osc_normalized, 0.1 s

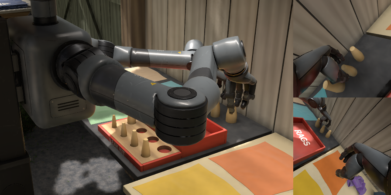R 518 -259 236, 0 0 -100, 94 35 0, 34, tips 17 21 124, 26 72 125, 6 72 125, -13 40 67. L 746 85 90, -1 2 -100, -97 25 1, 47, tips 17 -15 123, 26 -78 125, 6 -78 125, -13 -41 67. Base. Camera -249 -1027 722, 47 79 -40, 86 -51 0

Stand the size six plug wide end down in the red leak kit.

[0.000, 0.000, 0.000, 0.000, 0.000, 0.000, 0.28, 0.000, 0.000, 0.000, 0.000, 0.000, 0.000, 0.000, 0.000, 0.000, 0.000, 0.000, 0.000, 0.002, -0.003, -0.040, 0.000, 0.000, 0.000, 0.01, 0.000, 0.000, 0.000, 0.000, 0.000, 0.000, 0.000, 0.000, 0.000, 0.000, 0.000, 0.000, 0.000, 0.000, 0.000]
